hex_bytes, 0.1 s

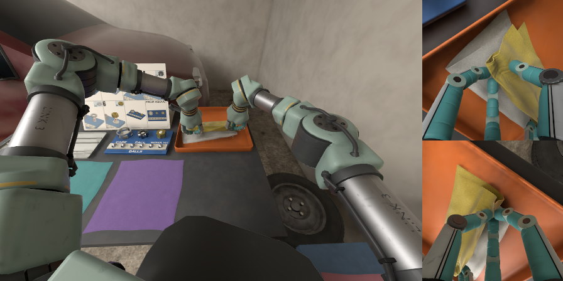R 106 440 578, -1 93 38, 4 38 -93, 3, tips 0 -9 147, 8 6 147, -8 6 147. L -80 445 557, -1 93 36, -3 -36 93, 24, tips 0 36 147, 10 -6 147, -10 -6 147. Base. Head 18 42. Camera 483, 0 67 74, 100 0 0

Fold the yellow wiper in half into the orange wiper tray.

800800800800800800FFF800800800800800800800800800800800800800800800CB0800800800800800800800800800800800800800800
